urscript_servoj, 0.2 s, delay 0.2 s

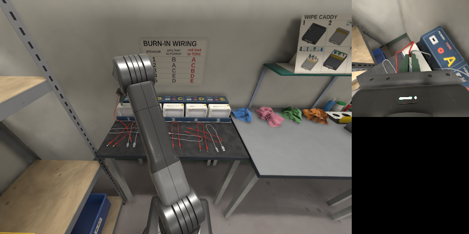R joints -32 45 53 25 53 -45, 667 404 177, 24 55 -80, 92 -40 0, 6. Torso joints 368. Base. Head 3 38. Camera -81 6 623, 79 4 -62, 5 -100 0
servoj([-0.5640, 0.7931, 0.9232, 0.4413, 0.9177, -0.7801])
rq_move(241)
set_torso([0.368])
set_base([0.000, 0.000, 0.0000])
set_head([0.0521, 0.6623])

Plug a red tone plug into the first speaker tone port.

servoj([-0.5538, 0.8232, 0.9239, 0.4663, 0.8868, -0.8133])
rq_move(254)
set_base([0.000, 0.000, 0.0003])
